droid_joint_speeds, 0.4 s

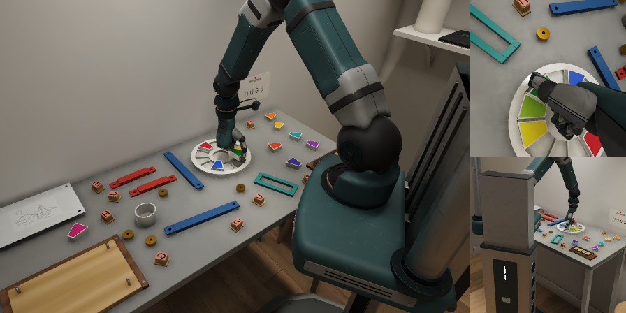R joints 31 41 109 30 -109, 435 -267 37, -12 -59 -80, 16 78 -60, 0, tips 77 76 79, 23 42 62, 6 40 64. Torso joints 642. Base. Camera 105 580 672, 29 -75 -60, -92 -38 3

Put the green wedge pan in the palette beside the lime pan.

[-0.02, 0.01, 0.02, -0.03, 0.02, 1.00, 0.000, 0.000, 0.000, 0.000, 0.000, 0.000, 0.000, 0.000, 0.000, 0.000, 0.000, 0.000, 0.000]
